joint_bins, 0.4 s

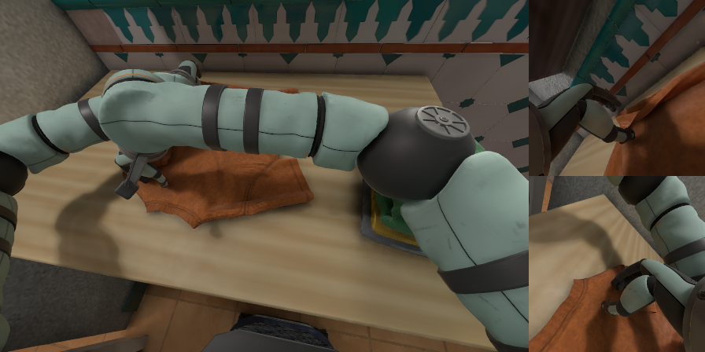R joints 120 4 -69 72 98 -69 36, 452 290 814, 0 0 -100, 20 98 0, 30, tips 13 18 104, 18 60 105, 3 61 105. L joints 88 71 -63 99 38 -80 109, 757 299 828, 54 18 -82, -78 -26 -57, 45, tips 12 -10 105, 18 -68 105, 4 -68 105. Torso joints 62. Base. Head 10 33. Camera 290 17 1124, 53 14 -83, 16 -99 -7

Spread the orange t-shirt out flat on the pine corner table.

127 128 128 128 127 129 127 95 128 128 128 128 128 128 128 128 128 127 128 128 128 127 128 129 144 128 128 128 128 128 128 128 128 128 128 128 128 128 128 128
